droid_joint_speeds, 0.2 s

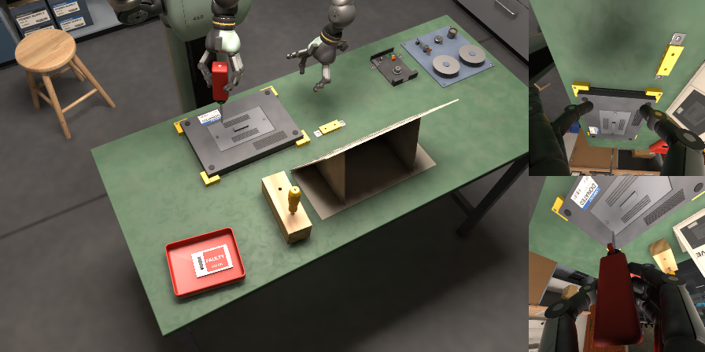R joints 155 11 -114 125 -75 29 138, 441 -111 261, 41 -31 -85, 61 79 0, 37, tips 0 -28 144, 23 23 146, 0 27 147, -23 21 146. L joints 117 60 -101 125 -73 25 -17, 436 187 136, 0 -35 -94, 100 2 -1, 66, tips 0 42 141, 23 -103 129, 0 -41 143, -23 -103 129. Torso joints 653. Base. Camera 1280 -410 1183, -47 25 -85, 45 89 1

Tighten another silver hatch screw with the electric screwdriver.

[0.03, -0.10, -0.40, 0.07, 0.22, 0.04, 0.51, 0.82, 0.000, 0.000, 0.000, 0.000, 0.000, 0.000, 0.000, 0.000, 0.000, 0.000, 0.000, 0.000, 0.01, 0.01, 0.00, 0.00, -0.01, 0.01, -0.01, 0.48, 0.000, 0.000, 0.000, 0.000, 0.000, 0.000, 0.000, 0.000, 0.000, 0.000, 0.000, 0.000, -0.004, 0.000, 0.000, 0.00]
